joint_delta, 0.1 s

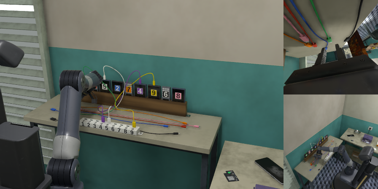R joints -12 39 64 45 82 81, 541 264 902, -16 69 -71, -98 -22 0, 33. Torso joints 305. Base. Camera -868 -686 1639, 87 32 -38, 34 -94 -2

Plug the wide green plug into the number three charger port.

R485511519505469489488 B500500500
